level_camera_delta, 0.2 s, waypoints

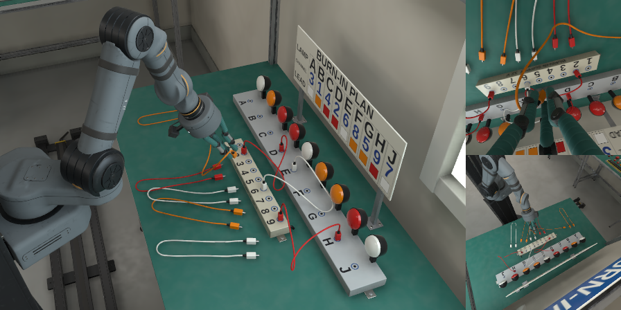R -26 978 1071, 44 88 18, -70 21 69, 17. Base. Camera 1945, -1 68 73, 100 2 0

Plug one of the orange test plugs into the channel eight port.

R550520420461446496491 B500499500
